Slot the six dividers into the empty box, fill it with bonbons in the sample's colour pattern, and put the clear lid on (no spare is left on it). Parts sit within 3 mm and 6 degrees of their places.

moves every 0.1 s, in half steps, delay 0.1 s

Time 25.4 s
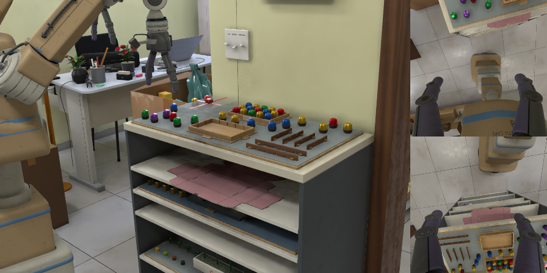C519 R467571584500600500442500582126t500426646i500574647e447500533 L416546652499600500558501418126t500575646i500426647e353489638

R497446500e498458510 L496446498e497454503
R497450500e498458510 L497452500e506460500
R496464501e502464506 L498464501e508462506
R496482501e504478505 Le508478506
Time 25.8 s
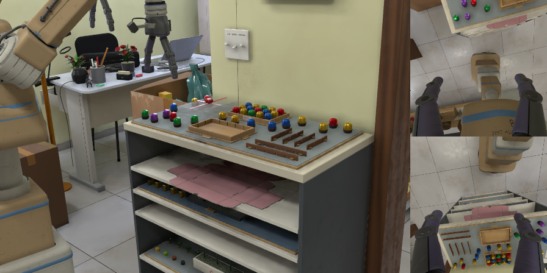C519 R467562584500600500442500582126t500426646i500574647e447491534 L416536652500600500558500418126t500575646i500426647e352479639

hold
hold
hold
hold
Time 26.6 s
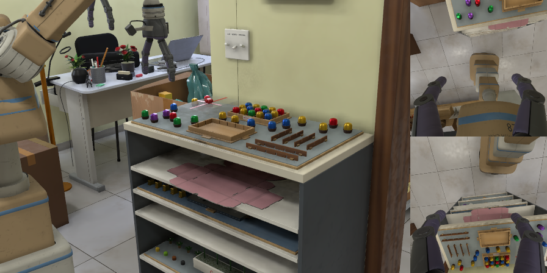C519 R465568580500600500438500578110t500436646i500563647e448491528 L415538653500600500567500426110t500564646i500437647e351477641

R454572455500480500500t500507500i500489500 L476524509500462500500t500493500i500511500
R454572455500482500500t500505500i500489500 L478524511500460500500t500495500i500511500
R457570458500482500500t500505500i500488500 L478526511500458500500t500495500i500511500
R462562461500482500500t500506500i500489500 L478526511502458499500t500494500i500511500
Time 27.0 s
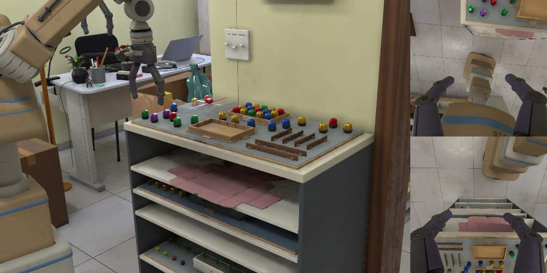C519 R456583571501600500428500569089t500445646i500550647e454497519 L411544655500600500585500448089t500556646i500450647e349477648

R470544470500488500500t500507500i500488500 L476524512502460499500t500493500i500511500e500510544
R478530480500492500500t500508500i500488500 L475524511500460500500t500492500i500511500
R488514492t500508500i500488500 L475524511498460501500t500492500i500512500
R495504497t500508500i500488500 L478524511500460500500t500492500i500512500
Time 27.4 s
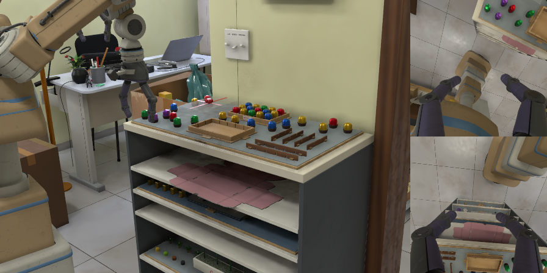C519 R452591567501600500423500564065t500454646i500536647e456500516 L407549657500600500597500475066t500546646i500463647e348479657

Rt500508500i500488500 L478524511500460500500t500492500i500511500
Rt500510500i500488500 L476524509500460500500t500491500i500506500
Rt500512500i500487500 L476524509500460500500t500488500i500504500
Rt500512500i500494500 L478524511500460500500t500488500
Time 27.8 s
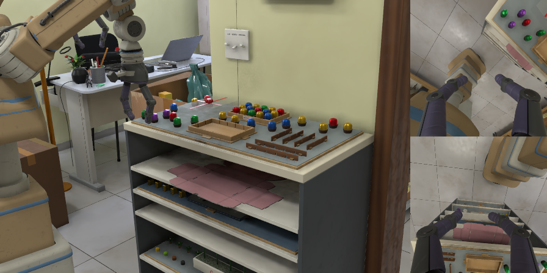C519 R452591566501600500423500564038t500466646i500522647e456500516 L403555659500600500600500503045t500534647i500473647e346482665

Rt500512500i500494500 L479524510500460500500t500493498i500512497e492512528
Rt500513500i500496500 L476526509500460500500t500496500i500501500
Rt500503499i500494498 L476524509500460500500i500498500
Rt500511495i500481492 L478524511500460500500e492512525
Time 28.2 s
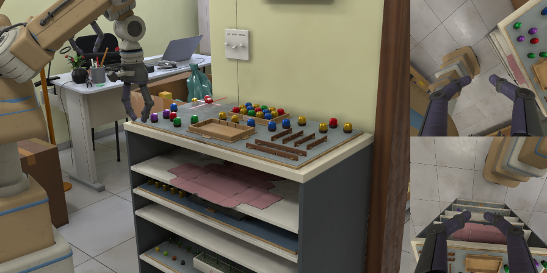C519 R452591566501600500423500564018t500480646i500515647e456500516 L399560661500600500595500532033t500526646i500477646e343484672

Rt500504499i500495498 L479524510500460500500e492510522
Rt500511497i500489495 L478524508500460500500
Rt500499503i500510504 L478524508500460500500
L478524511500460500500
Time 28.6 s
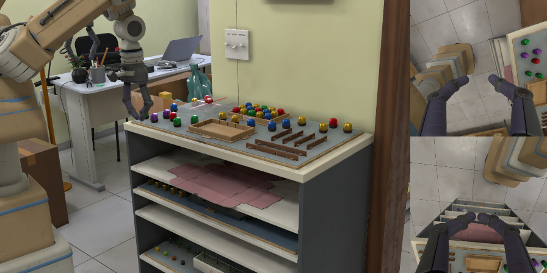C519 R452591566501600500423500564000t500488644i500505643e456500516 L395566663500600500582500557035t500526647i500475646e341487677

Rt500496502 L478524511500458500500
L478524511500460500500
L478524508500460500500
L478524508500460500500
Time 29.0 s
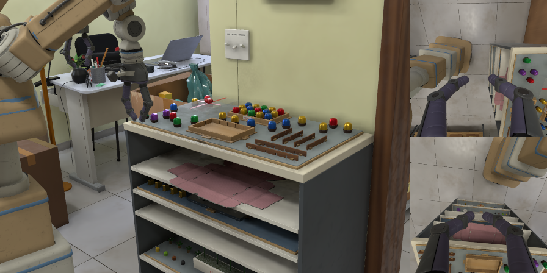C519 R452591567501600500423500564013t500485646i500515646e456500516 L391571665500600500562500579035t500526647i500475646e339491683

L479524510500460500500
L479524510500460500500
L478524508500460500500
L478524508500460500500e492514515
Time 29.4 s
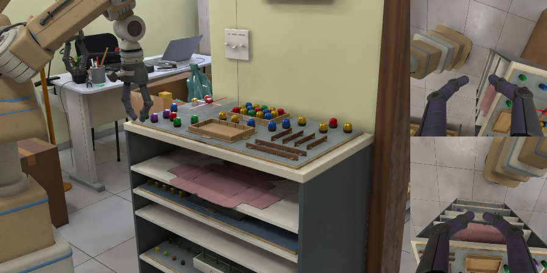C519 R452591567501600500423500564013t500485646i500515646e456500516 L387577667500600500537500593035t500526647i500475646e337495687

L478524511500460500500
L479524510500460500500
L478524508500460500500
L479524510500460500500
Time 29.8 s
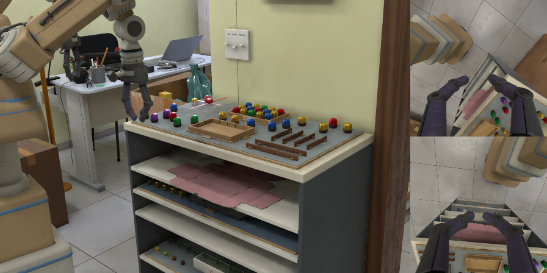C519 R452591567501600500423500564013t500485646i500515646e456500516 L383582670500600500508500600035t500526647i500475646e335498691

L479524510500460500500
L479522510500460500500
L480522507500464500500
L481518505500468500500
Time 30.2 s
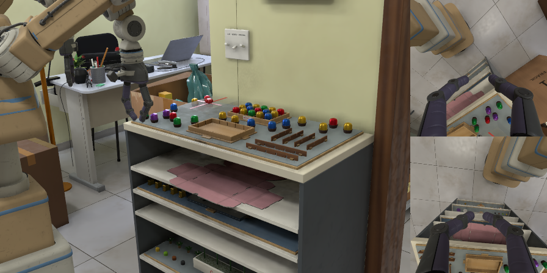C519 R452591567501600500423500564013t500485646i500515646e456500516 L379588672500600500480500598035t500526647i500475646e332502694

L485516504500472500500
L488512505500478500500
hold
hold
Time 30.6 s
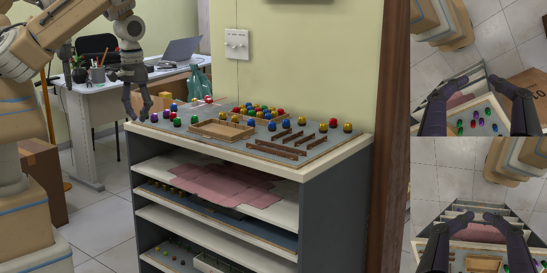C519 R452591567501600500423500564013t500485646i500515646e456500516 L377591673500600500466500594035t500526647i500475646e331504696

hold
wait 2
R496496498 L496496498500498500500
L495496497
hold
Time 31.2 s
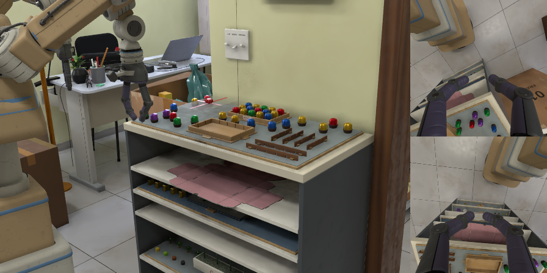C519 R452591567501600500423500564013t500485646i500515646e456500516 L377590673499600500465500594035t500526647i500475646e331504696

hold
R499496498
hold
B504496505
B510490514
B518484524
